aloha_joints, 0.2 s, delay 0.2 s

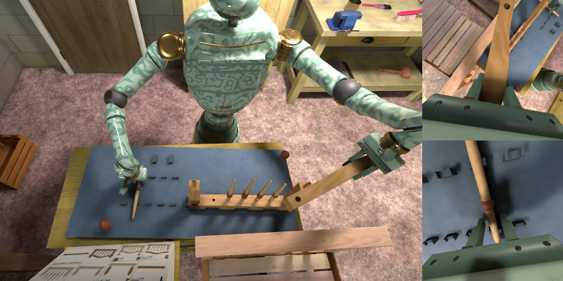R joints 46 54 -51 79 97 -101 52, 465 -424 40, -5 1 -100, -7 -100 0, 34. L joints 93 32 -36 48 132 -147 4, 611 328 413, 15 -39 -91, -93 -36 0, 37. Torso joints 367. Base. Camera 859 -162 1064, -50 7 -86, 7 100 4
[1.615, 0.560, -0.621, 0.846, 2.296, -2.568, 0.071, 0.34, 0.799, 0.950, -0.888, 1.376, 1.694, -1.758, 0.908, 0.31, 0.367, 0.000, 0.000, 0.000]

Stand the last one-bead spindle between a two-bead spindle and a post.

[1.616, 0.561, -0.623, 0.846, 2.299, -2.569, 0.073, 0.00, 0.798, 0.950, -0.888, 1.373, 1.694, -1.755, 0.913, 0.00, 0.367, 0.000, 0.000, 0.000]
